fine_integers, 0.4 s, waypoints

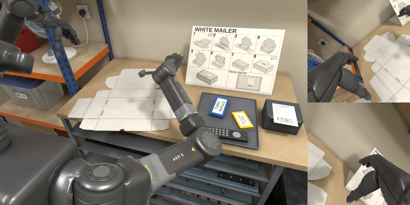R 731 -182 979, 59 -6 -80, 80 14 58, 96, tips 15 -12 123, 21 106 124, 4 106 125, -13 107 122, -28 104 102. L 502 183 1164, 0 0 -100, -100 0 0, 96, tips 15 12 123, 21 -106 124, 4 -106 125, -13 -107 122, -28 -104 102. Base. Camera -97 -415 1470, 72 31 -62, 34 -94 -7
73085,-18201,97870,17126,19284,5048,9600,1504,-1207,12306,2109,10570,12422,396,10639,12530,-1254,10678,12159,-2816,10443,10218,50150,18329,116415,22198,-22202,40,9600,1508,1200,12308,2108,-10565,12424,399,-10619,12530,-1252,-10690,12154,-2812,-10438,10221,0,0,0

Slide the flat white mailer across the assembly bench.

71970,-17838,95589,19290,19437,5015,9600,1492,-1200,12307,2112,10562,12425,393,10631,12533,-1256,10666,12164,-2816,10434,10224,50112,18263,116447,22209,-22203,-11,9600,1508,1200,12308,2108,-10565,12424,399,-10619,12530,-1253,-10690,12154,-2813,-10438,10221,-3,68,-2
